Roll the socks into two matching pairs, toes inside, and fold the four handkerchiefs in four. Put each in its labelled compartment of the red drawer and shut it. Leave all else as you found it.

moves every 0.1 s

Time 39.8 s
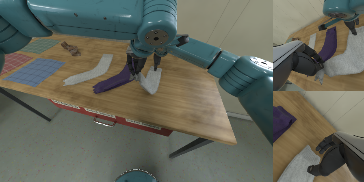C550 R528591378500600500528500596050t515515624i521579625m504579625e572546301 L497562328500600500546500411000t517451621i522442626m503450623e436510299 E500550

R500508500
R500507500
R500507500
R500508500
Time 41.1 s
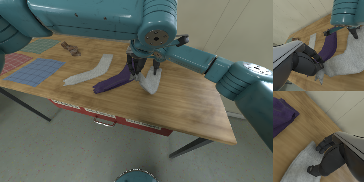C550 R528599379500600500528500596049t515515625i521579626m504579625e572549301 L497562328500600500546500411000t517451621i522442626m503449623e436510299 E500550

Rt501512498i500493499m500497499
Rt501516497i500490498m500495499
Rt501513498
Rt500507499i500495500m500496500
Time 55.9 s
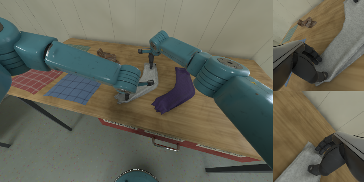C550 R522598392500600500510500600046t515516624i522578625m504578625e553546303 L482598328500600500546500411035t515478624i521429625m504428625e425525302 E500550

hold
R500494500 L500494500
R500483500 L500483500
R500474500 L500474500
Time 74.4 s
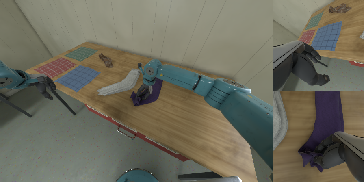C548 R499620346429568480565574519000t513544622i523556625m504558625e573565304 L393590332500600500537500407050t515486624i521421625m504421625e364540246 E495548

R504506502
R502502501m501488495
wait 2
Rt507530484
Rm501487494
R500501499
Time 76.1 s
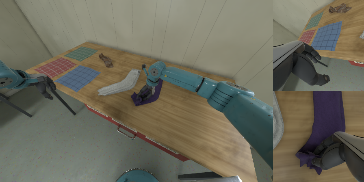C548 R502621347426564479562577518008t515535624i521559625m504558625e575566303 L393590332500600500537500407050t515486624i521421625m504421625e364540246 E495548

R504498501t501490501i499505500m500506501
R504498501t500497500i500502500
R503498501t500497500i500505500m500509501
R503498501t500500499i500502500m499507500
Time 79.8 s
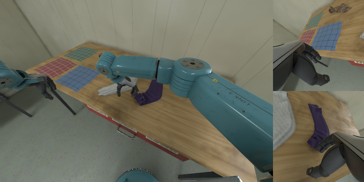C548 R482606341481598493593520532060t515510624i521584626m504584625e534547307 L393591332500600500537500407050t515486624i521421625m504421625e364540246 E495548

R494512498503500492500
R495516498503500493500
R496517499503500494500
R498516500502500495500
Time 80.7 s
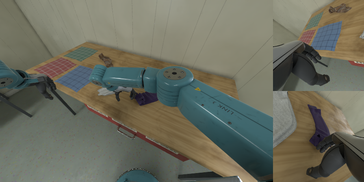C548 R481614341493600498594507532060t515510624i521584626m504584625e523551302 L393591332500600500537500407050t515486624i521421625m504421625e364540246 E495548

R510502503
R513502505
R513502505
R513502504e513504505
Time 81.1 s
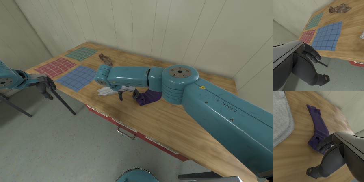C548 R485615342493600498594507532060t515510624i521584626m504584625e529551304 L393591332500600500537500407050t515486624i521421625m504421625e364540246 E495548

R513502504e513504505
R513502504
R513502505
R512502505
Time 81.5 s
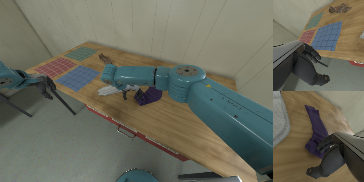C548 R491616344493600498594508532060t515510624i521584626m504584625e534552306 L393590332500600500537500407050t515486624i521421625m504421625e364540246 E495548

R512502505
R513502504
R513502504
R513502505
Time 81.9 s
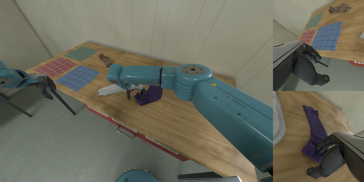C548 R496616346493600498594507532060t515510624i521584626m504584625e539552308 L393590332500600500537500407050t515486624i521421625m504421625e364540246 E495548

R511501504
R507501502
hold
hold
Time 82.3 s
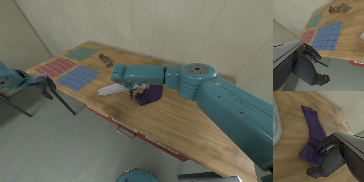C548 R499617347493600498594507532060t515510624i521584626m504584625e542552308 L393590332500600500537500407050t515486624i521421625m504421625e364540246 E495548

R500500500
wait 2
R500501500502499495500
R500503500504498491500t501501500i500499500m500499500
R499505499505498488500e480509493
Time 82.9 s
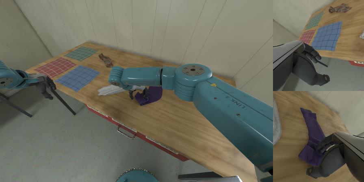C548 R500618347502600501594498534059t515510624i521584626m504584625e539552307 L393590332500600500537500407050t515486624i521421625m504421625e364540246 E495548

R500505499505499486500i500501500e478514491
R500506498506498485500i500499500e477515489
R500506498506498484500i500500499e477515487
R500505498506498485500t500505500i500497500m500498500
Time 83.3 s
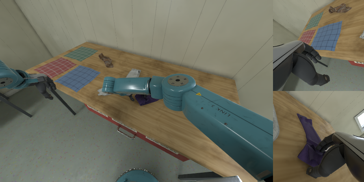C548 R501620346524597509590475535058t515510624i521583625m504584625e529558303 L393590332500600500537500407050t515486624i521421625m504421625e364540246 E495548

R500505499506499486500t500502500i500498500
R501505500505499487500t500506500i500495500m500498500
R501504500504499489500t501515498i500490499m500494499
R501502500503500494500t500503500i500498500m500498500
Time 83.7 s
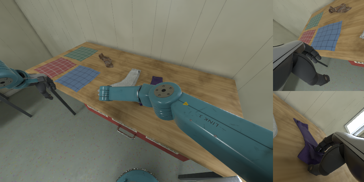C548 R502621347540590516584457534041t516521624i521575625m504579625e520562297 L393590332500600500537500407050t515486624i521421625m504421625e364540246 E495548

Rt499496500i500503500
hold
hold
Rt500498500
R500501500500500499500t500502500i500499500m500499500
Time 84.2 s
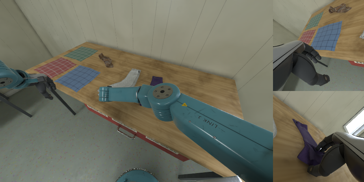C548 R502621347540590516584457533050t515515624i521580625m504580625e519563296 L393590332500600500537500407050t515486624i521421625m504421625e364540246 E495548

Rt501506500i500496500m500498500
R500501500501500498500t501513498i500492499m500495499
R501501501t502523495i499485498m500492498
R500501500501500498500t501522495i499485498m500491498
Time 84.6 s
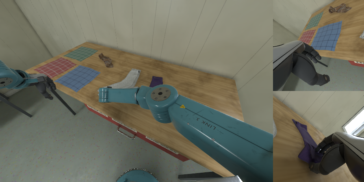C548 R502622347542589517583455533031t516527622i521572624m504575624e518563295 L393590332500600500537500407050t515486624i521421625m504421625e364540246 E495548

R500501500t499492502i500502501m500500501
R500501500501500498500t499486504i501506502m500501502
R501501501501500498500
R500501500501500498500t500498500
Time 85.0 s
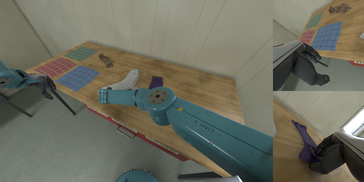C548 R502622347545588518581452532034t515523624i521572625m504573626e516564294 L393590332500600500537500407050t515486624i521421625m504421625e364540246 E495548

R501501500t499500500i500498500m500497500
R501501500500500499500t500501500i500499500m500498500
R502500500500500499500t500507499i500496499m500498499
Rt501516496i499490498m500495498
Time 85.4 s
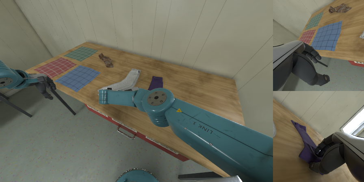C548 R502622347546587518581450532030t515525624i521570625m504571625e515565293 L393590332500600500537500407050t515486624i521421625m504421625e364540246 E495548

R501500500t502524493i499485496m500492497
Rt502518494
Rt499486504i501507502m500502502
Rt499480505i501509503
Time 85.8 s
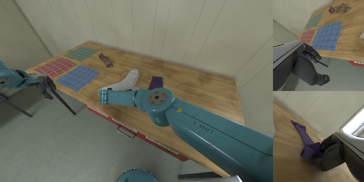C548 R503622347546587518581450532009t516539621i521562624m504565624e516565293 L393590332500600500537500407050t515486624i521421625m504421625e364540246 E495548

Rt499479504i501510502m500504502
Rt500493501i500503500
R500501500t500499500i500499500
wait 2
R501501500500500499500
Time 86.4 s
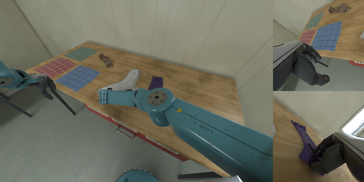C548 R503622347546587518581450532029t515525624i521569626m504569626e516565293 L393590332500600500537500407050t515486624i521421625m504421625e364540246 E495548

hold
Rt500500501
hold
hold
R501499501499500504500t500501500i500498500m500499500
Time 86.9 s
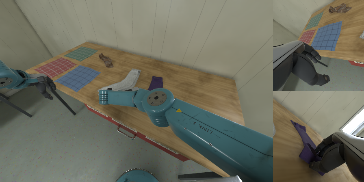C548 R503622347547586518580450532028t515526625i521568626m504569626e515565293 L393590332500600500537500407050t515486624i521421625m504421625e364540246 E495548

R503498501497500509500t500503500i500496500m500497500
R504497501495500511500t500505499i500497499m500498499
R504496501494500512500t500512497i499493498m500496499
R503495502494500514500t500503500i500497500m500497500
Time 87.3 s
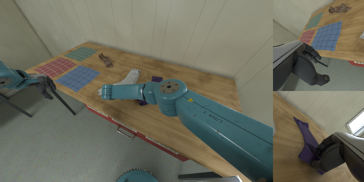C548 R503621347533593513587464535018t516531624i521564625m504566625e526561301 L393590332500600500537500407050t515486624i521421625m504421625e364540246 E495548

R503496502494500515500t500503499i500498500m500499500
R504497502494500515500t501511497i500492498m500496499
R504497502493500516500t500499500i500499500m500499500
R504497502493500517500t500503499i500498499m500498499
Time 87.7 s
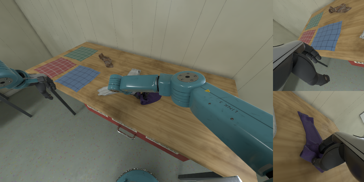C548 R504620347511599505592488537009t516537623i521559624m504563625e539557306 L393590332500600500537500407050t515486624i521421625m504421625e364540246 E495548

R504497502493500517500t499495502i500501501m500499501e531491508
R505498502493500517500t500499500m500500501e531492506
R505498502493500517500t501506498i500496499m500498499
R505499502492500518500t500501500i500499500m500499500
